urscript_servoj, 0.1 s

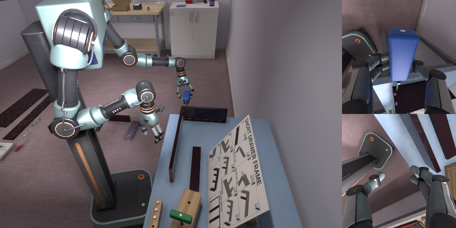R joints -25 7 135 7 -110 56, 270 -250 1027, 0 0 -100, 63 -77 0, 54, tips 0 -40 146, 12 32 147, -12 31 147. L joints 19 7 61 26 -73 153, 539 230 884, 14 -30 -94, 93 -29 23, 35, tips 0 28 146, 12 -24 145, -12 -24 145. Torso joints 935. Base. Camera 269 -948 1693, 10 78 -62, 99 -17 -4
servoj([-0.4394, 0.1141, 2.3574, 0.1143, -1.9123, 0.9739]) # right
rq_move(145) # right
set_thumb([0.000, -0.040, 0.146]) # right
set_index([0.012, 0.032, 0.147]) # right
set_middle([-0.012, 0.031, 0.147]) # right
servoj([0.3259, 0.1257, 1.0576, 0.4506, -1.2758, 2.6679]) # left
rq_move(184) # left
set_thumb([0.000, 0.028, 0.146]) # left
set_index([0.012, -0.024, 0.145]) # left
set_middle([-0.012, -0.024, 0.145]) # left
set_torso([0.935])
set_base([0.000, 0.000, 0.0000])

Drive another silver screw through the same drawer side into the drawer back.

servoj([-0.4363, 0.1146, 2.3562, 0.1148, -1.9141, 0.9730]) # right
rq_move(165) # right
set_thumb([0.000, -0.032, 0.146]) # right
set_index([0.012, 0.031, 0.147]) # right
set_middle([-0.012, 0.030, 0.147]) # right
servoj([0.3258, 0.1263, 1.0595, 0.4517, -1.2779, 2.6685]) # left
rq_move(215) # left
set_thumb([0.000, -0.011, 0.128]) # left
set_index([0.012, 0.009, 0.129]) # left
set_middle([-0.012, 0.010, 0.128]) # left
